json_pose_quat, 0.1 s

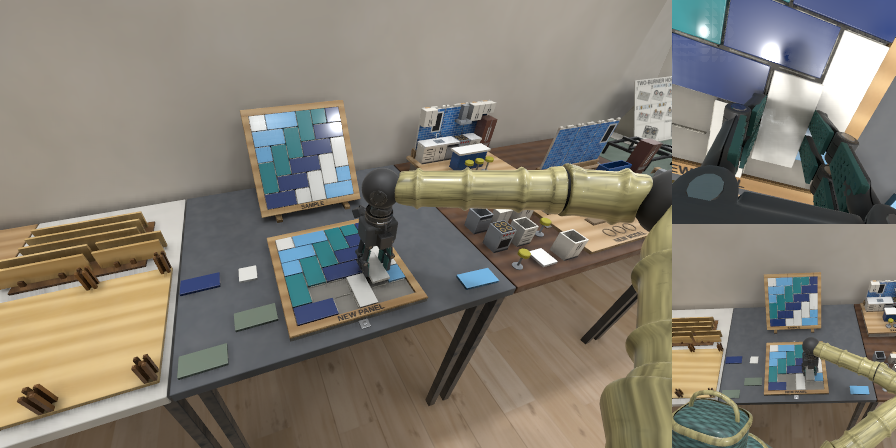R 659 -232 51, 0 -1 -100, 13 -99 1, 47. Base. Camera 134 -19 632, 76 -16 -63, -21 -98 0
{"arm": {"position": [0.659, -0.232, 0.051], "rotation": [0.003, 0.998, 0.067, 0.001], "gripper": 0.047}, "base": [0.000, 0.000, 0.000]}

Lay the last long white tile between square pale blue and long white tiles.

{"arm": {"position": [0.659, -0.230, 0.050], "rotation": [0.000, 0.998, 0.057, -0.003], "gripper": 0.038}}
